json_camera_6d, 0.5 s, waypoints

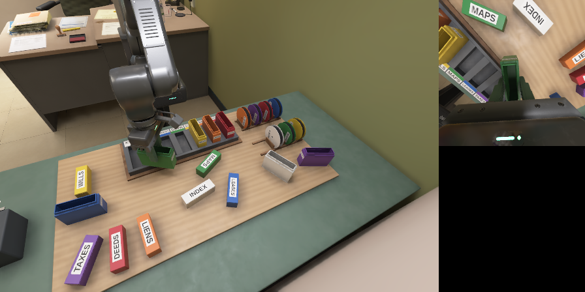R -186 20 584, -1 65 76, -15 75 -65, 31. Base. Camera 575, 4 -66 -75
{"arm": {"position": [-0.186, 0.020, 0.584], "rotation": [0.988, 0.125, -0.089, -0.152, 0.749, -0.645], "gripper": 0.031}, "base": [0.000, 0.000, 0.000]}

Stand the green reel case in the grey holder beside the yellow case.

{"arm": {"position": [-0.152, -0.043, 0.633], "rotation": [0.749, 0.477, -0.460, -0.661, 0.590, -0.464], "gripper": 0.028}, "base": [0.000, 0.000, 0.000]}
